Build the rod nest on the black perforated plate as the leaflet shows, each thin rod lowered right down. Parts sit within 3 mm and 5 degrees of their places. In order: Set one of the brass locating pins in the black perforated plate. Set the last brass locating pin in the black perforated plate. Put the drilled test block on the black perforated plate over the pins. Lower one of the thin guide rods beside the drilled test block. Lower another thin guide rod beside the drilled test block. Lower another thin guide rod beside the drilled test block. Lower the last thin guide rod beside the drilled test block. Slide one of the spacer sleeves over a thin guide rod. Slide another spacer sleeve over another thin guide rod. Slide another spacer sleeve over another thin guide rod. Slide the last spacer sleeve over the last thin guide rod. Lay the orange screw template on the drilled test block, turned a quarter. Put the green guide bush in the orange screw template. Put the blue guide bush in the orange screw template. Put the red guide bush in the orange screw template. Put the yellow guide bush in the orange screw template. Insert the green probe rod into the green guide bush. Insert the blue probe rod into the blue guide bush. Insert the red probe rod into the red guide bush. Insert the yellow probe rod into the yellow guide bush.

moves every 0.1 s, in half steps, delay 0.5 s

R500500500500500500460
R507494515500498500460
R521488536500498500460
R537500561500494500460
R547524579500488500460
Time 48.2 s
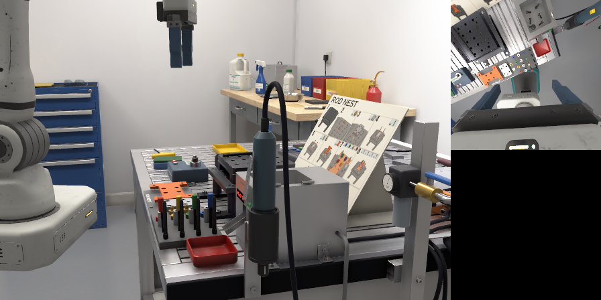C512 R477506487501600500490500400110e386448507

R551544587500484500460
R549554587500484500460
R548558585502484500460
R548562583502484500460
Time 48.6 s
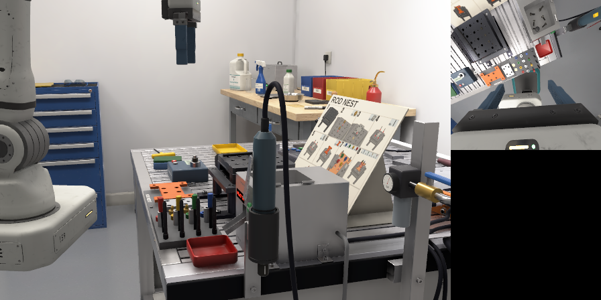C512 R480504492501600500492500400088e387448507

R548564581501484498460
R548566581501484498460
R545568580502486500462
R545572578500486500500
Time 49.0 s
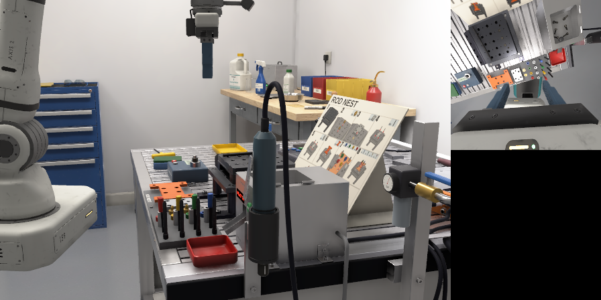C512 R490514511500600500503500400070e396449508

R544574576500484500500
R544576574502484500500
R540580569502484500500
R537584563501486498500
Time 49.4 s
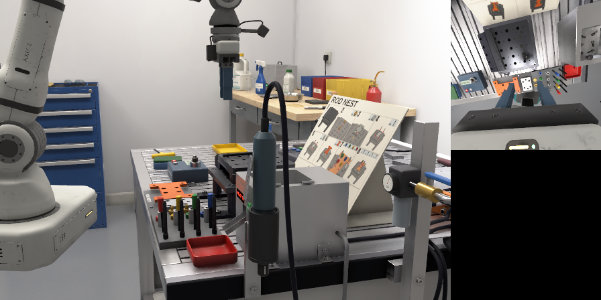C512 R500528528500600500514500401043e408452512

R528576549501490498500
R517560529
R509536512
R503516503
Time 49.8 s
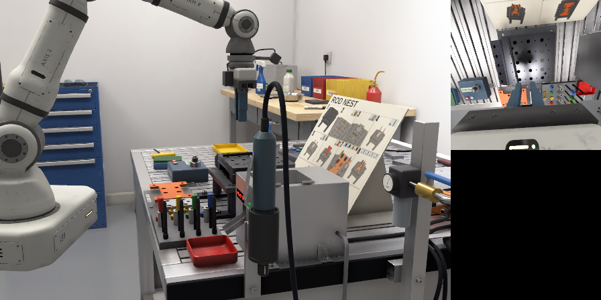C512 R508542542500600500524500403018e422457519

hold
hold
hold
R500510498
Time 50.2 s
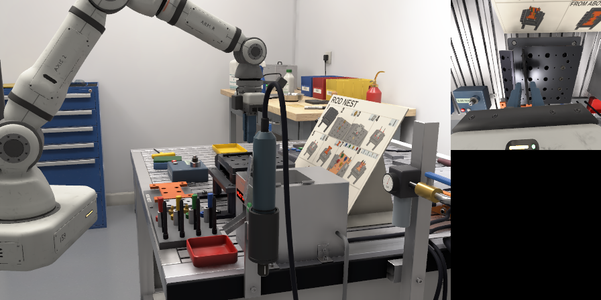C512 R514557553500600500531500405018e432464525

R499520496
R499524496
R500522498
R500516500
R500510500
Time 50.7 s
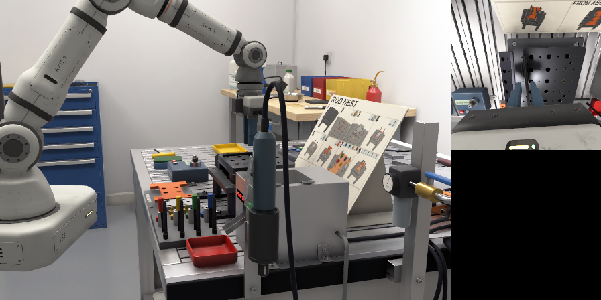C512 R515559553501600501531501405018e433465526

R500506500
hold
hold
R500498500500500500482
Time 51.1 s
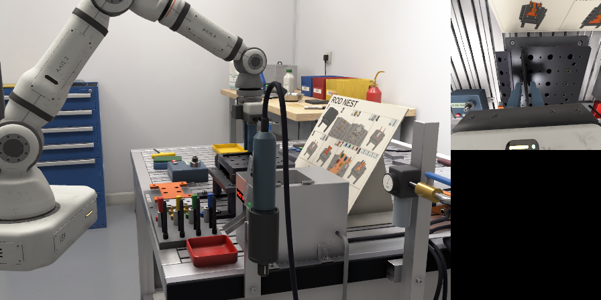C512 R515564553501600501531501405018e435465526

hold
hold
hold
hold
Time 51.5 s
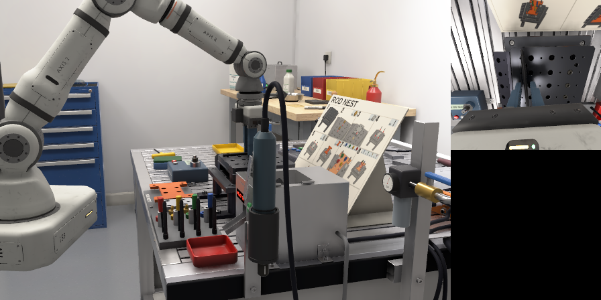C512 R515566553501600501531501405018e435466526

hold
R499498502
R497490507500504500500
R496484511500508500500
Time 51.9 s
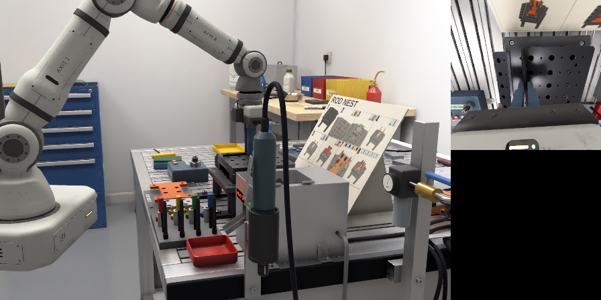C512 R515565553501600501531501405007e435466526

R497494513500510500500
R497506513500508500500
R498510509
R499508502500502500500
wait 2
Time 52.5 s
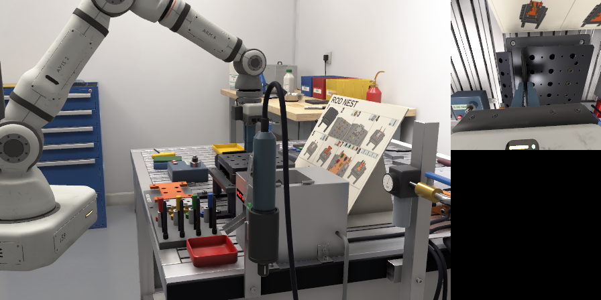C512 R514564554501600501528501404007e435465526

hold
R500500500500500500510
R500500500500500500509
hold
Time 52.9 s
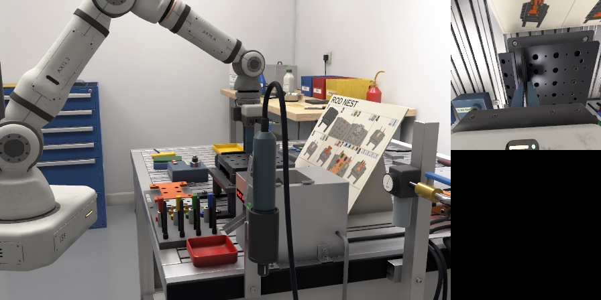C512 R514565556501600501525500403007e435466527

hold
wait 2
R497486497
R491462490
R477450472500500500507
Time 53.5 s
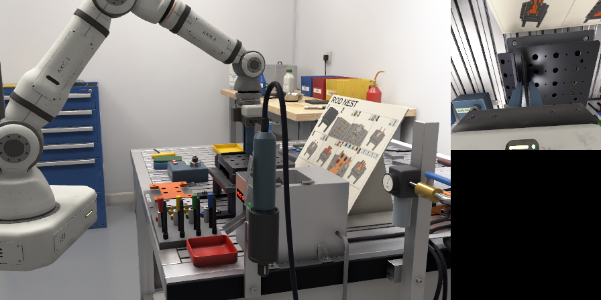C512 R514565556501600501524501403016e435466527

R456456451
R442478433
R436500427
R438518426
R438528428
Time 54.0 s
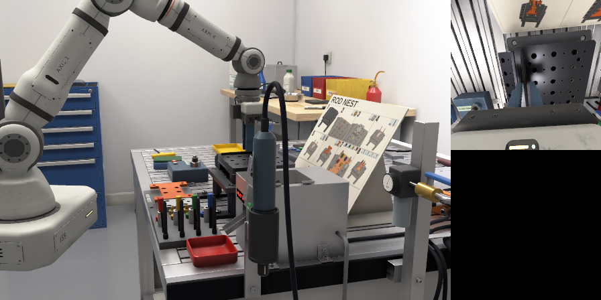C512 R513562555501600501524501403016e433465527

R439536430
R442542433
R444548435
R446554436
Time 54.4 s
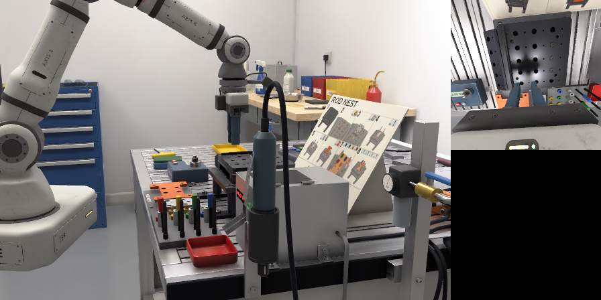C512 R502557542501600501524501403023e422457519

R450560442
R455564449
R466560461
R481550478
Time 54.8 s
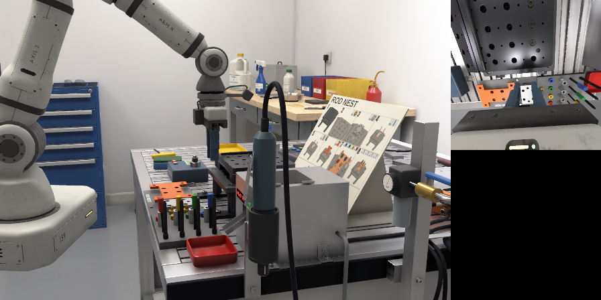C512 R489564527501600501524501403023e413453514

R492534492
R497514497
hold
hold
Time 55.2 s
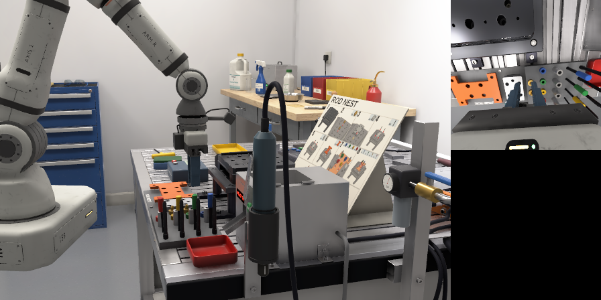C512 R478577515501600501524501403023e412453510

hold
R498510500
R496520501
R498524500
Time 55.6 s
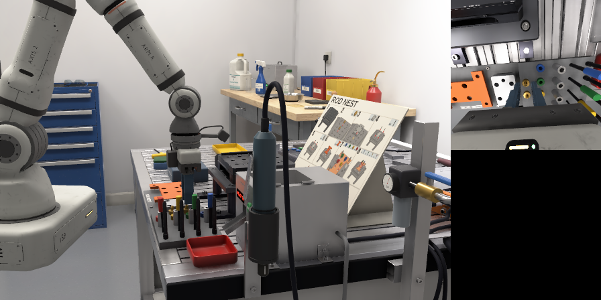C512 R476585512501600501524500403023e416454509

R500522500
R498516500
R500510500
hold
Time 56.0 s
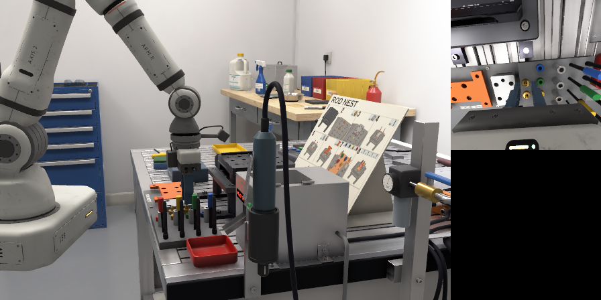C512 R475585511501600500524500403023e417454509

hold
R500500500500500500477
hold
hold
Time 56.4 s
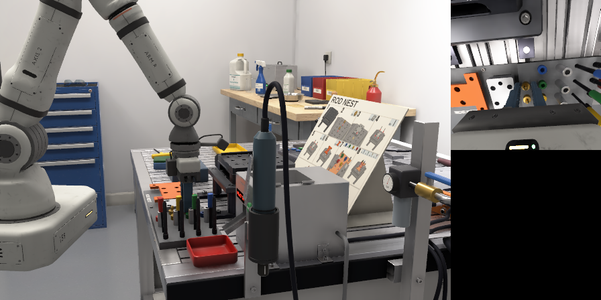C512 R475590511501600500524500403023e421456509

hold
R500494500
R500468500
R502440501
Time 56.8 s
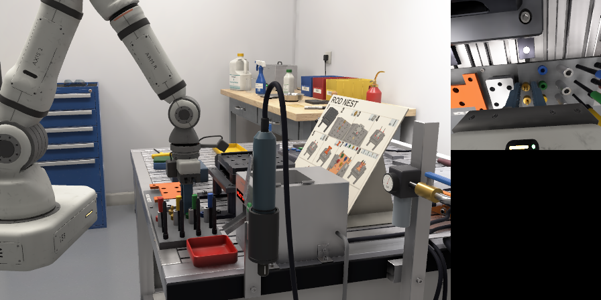C512 R475591511501600500524500403022e421456509

R512414509
R529404518
R546408528
R558418536
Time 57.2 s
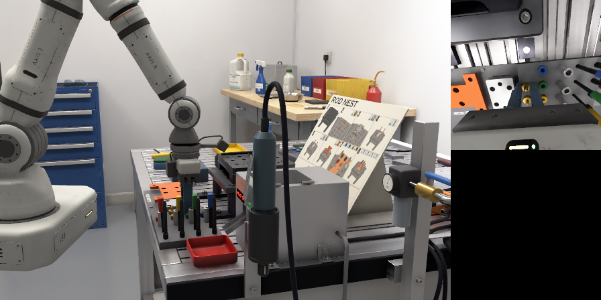C512 R475590511501600500524500403017e421456509

R570432543
R579444549
R586458552
R588468554
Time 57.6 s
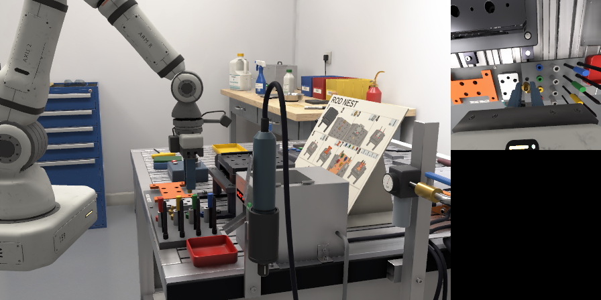C512 R478574513501600500524500403017e410452509

R591480557
R591492557
R589508555
R581524549
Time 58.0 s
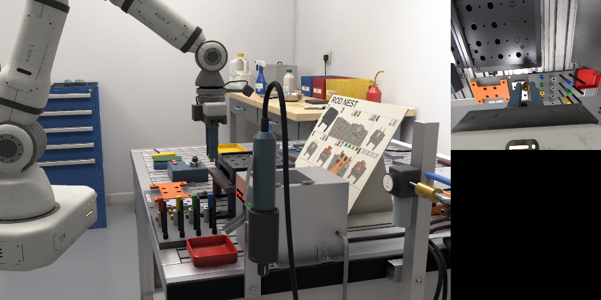C512 R493558522500600500524500403017e413453512

R555536534
R529538518
R510522506
hold
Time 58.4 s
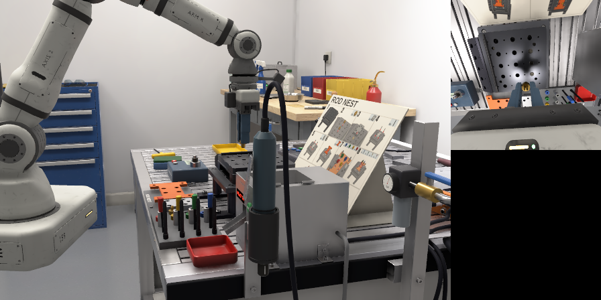C512 R509554533500600500524500403017e428460517

hold
hold
R500500500
hold
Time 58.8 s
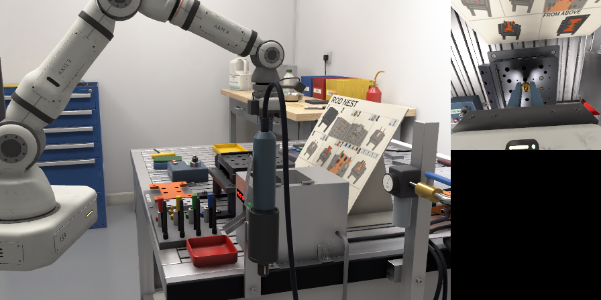C512 R524560542500600500524500403017e440468522

R500504500
R500506500
R500510500
R500510500
R500510500
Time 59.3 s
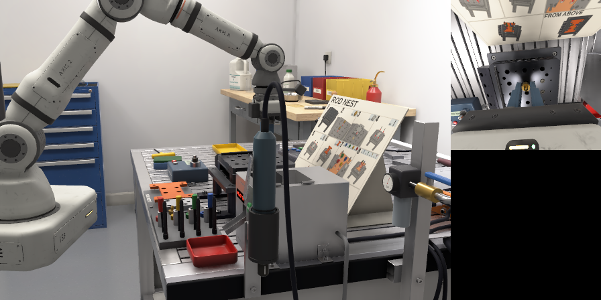C512 R525561542501600501524501403017e440469522

R500512500
R500512500
R500508500
R500504500
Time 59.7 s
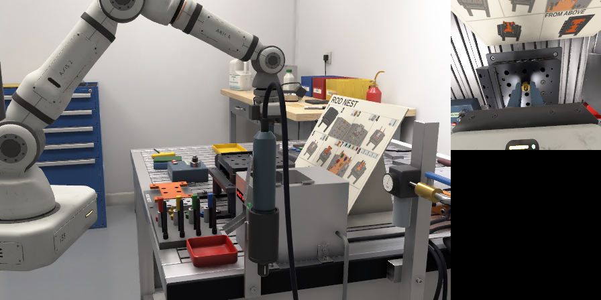C512 R525563542500600501524501403017e441469522

hold
hold
R500502500500500500510
R500502500500500500506
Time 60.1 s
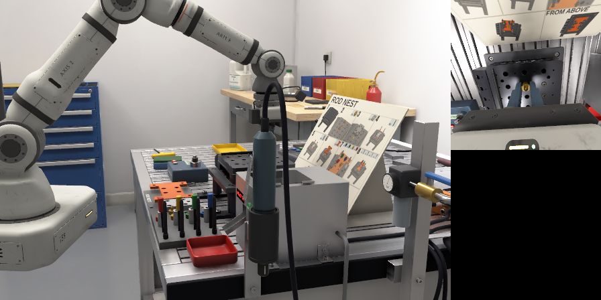C512 R525565542500600501524501403017e442470522

hold
hold
R493484496
R484456491
R462440478
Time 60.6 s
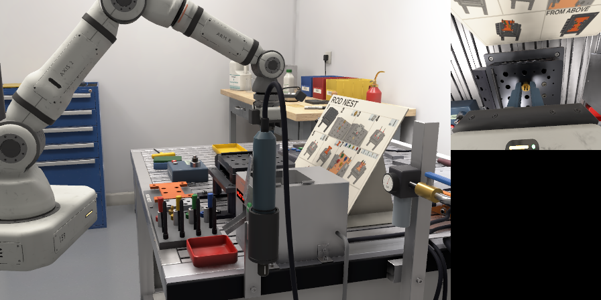C512 R525565542501600501524501403022e442470522

R434446462
R413468450
R403488446
R403508446
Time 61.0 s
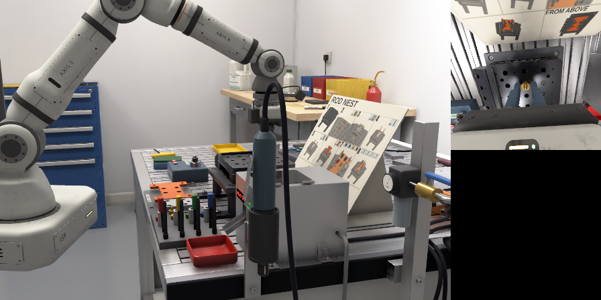C512 R524563542500600501524501403023e441469522

R405520446
R406530448
R408538447
R413548450
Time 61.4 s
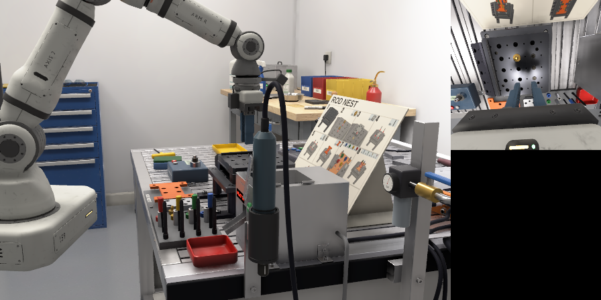C512 R509554533501600501524501403023e428460517

R417558453
R425568458
R436578463
R455576473
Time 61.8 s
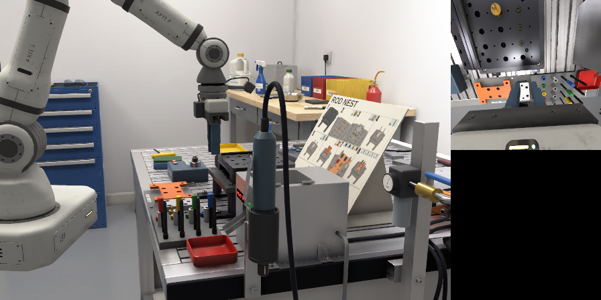C512 R489559522501600501524501403023e411453512

R476564485
R488540494
R496518499
hold
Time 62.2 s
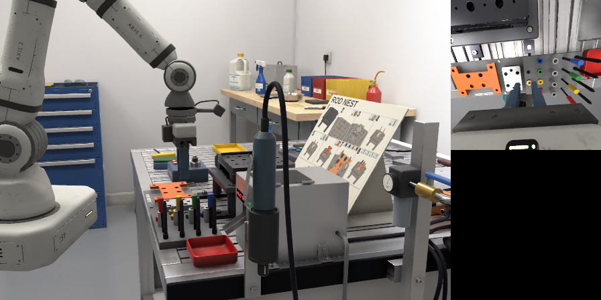C512 R472573512501600501524501403023e404450509

hold
hold
hold
R500510500
